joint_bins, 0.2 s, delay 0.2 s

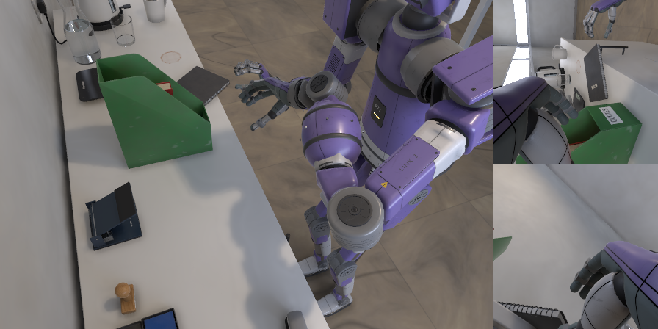R joints 9 7 78 50 134 -99 -127, 242 -483 907, 99 -12 0, 0 0 100, 43, tips 15 18 125, 21 76 125, 4 76 126, -12 76 121. L joints 80 24 -85 138 24 -69 -2, 338 -110 1105, 76 -14 -64, 18 98 0, 76, tips 15 -1 124, 21 -92 125, 4 -93 126, -13 -92 122. Torso joints 523. Camera 609 569 1784, -23 -60 -77, -94 34 1

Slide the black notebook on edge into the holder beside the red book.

132 130 126 126 126 131 126 103 128 131 128 128 126 129 128 126 128 128 126 128 128 128 128 128 128 128 128 202 128 128 128 128 128 128 128 128 128 128 128 128 128
